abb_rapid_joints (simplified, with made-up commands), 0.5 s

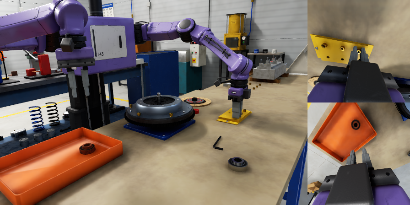R joints 66 82 124 122 -45 -124 -69, 411 -346 222, 0 0 -100, 49 87 0, 22. L joints 95 15 39 48 -29 -71 39, 646 231 29, 0 0 -100, 1 -100 0, 12. Torso joints 787. Base. Camera 983 -679 361, -64 72 -28, 76 65 -5
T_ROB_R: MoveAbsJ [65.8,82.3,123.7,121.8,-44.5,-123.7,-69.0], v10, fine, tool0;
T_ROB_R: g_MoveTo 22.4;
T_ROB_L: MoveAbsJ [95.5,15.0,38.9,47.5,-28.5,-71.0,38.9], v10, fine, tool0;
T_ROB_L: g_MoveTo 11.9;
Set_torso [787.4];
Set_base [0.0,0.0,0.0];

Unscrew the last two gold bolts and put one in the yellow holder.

T_ROB_L: MoveAbsJ [95.1,14.9,38.9,47.2,-28.5,-70.8,38.7], v10, fine, tool0;
T_ROB_L: g_MoveTo 26.9;
